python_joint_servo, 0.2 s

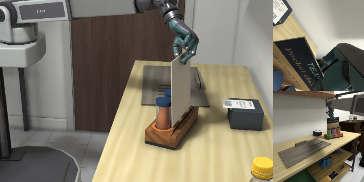R joints 31 100 279 -26 -59 -13, 749 -523 265, -24 -51 -83, 91 -42 -1, 2, tips 15 37 121, 22 54 121, 5 54 122, -8 28 65, -17 31 56. Torso joints 609. Base. Camera 605 -1795 668, 0 93 -38, 100 1 2
arm.servo_j([0.543, 1.745, 0.279, -0.456, -1.025, -0.228])
arm.gripper.move(0.002)
arm.move_thumb(0.015, 0.037, 0.121)
arm.move_index(0.022, 0.054, 0.121)
arm.move_middle(0.005, 0.054, 0.122)
arm.move_ring(-0.008, 0.028, 0.065)
arm.move_little(-0.017, 0.031, 0.056)
torso.move(0.609)
base.move(0.000, 0.000, 0.000)

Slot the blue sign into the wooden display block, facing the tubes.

arm.servo_j([0.547, 1.770, 0.259, -0.447, -1.047, -0.245])
arm.gripper.move(0.016)
arm.move_thumb(0.015, 0.029, 0.121)
arm.move_index(0.023, 0.064, 0.123)
arm.move_middle(0.005, 0.064, 0.123)
arm.move_ring(-0.008, 0.029, 0.069)
arm.move_little(-0.018, 0.031, 0.060)
